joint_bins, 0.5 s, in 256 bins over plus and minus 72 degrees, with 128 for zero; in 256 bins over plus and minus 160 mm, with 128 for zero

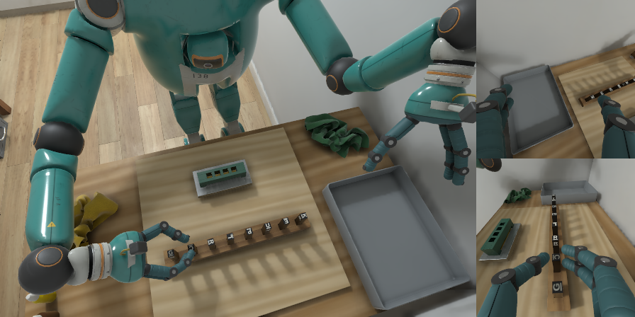R joints 64 47 -10 61 -78 92 -160, 606 -222 966, 8 83 -55, 100 -10 0, 18, tips 0 -18 144, 12 17 146, -12 17 146. L joints 81 23 16 89 30 -114 78, 653 210 1130, 59 -32 -74, -47 -88 1, 126, tips 0 75 145, 12 -74 147, -12 -74 147. Torso joints 446. Base. Camera 722 -161 1551, -42 18 -89, 36 93 3

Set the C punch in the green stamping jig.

125 125 128 126 125 126 124 46 128 128 128 128 128 128 128 128 128 128 128 128 128 128 128 128 255 128 128 128 128 128 128 128 128 128 128 128 128 128
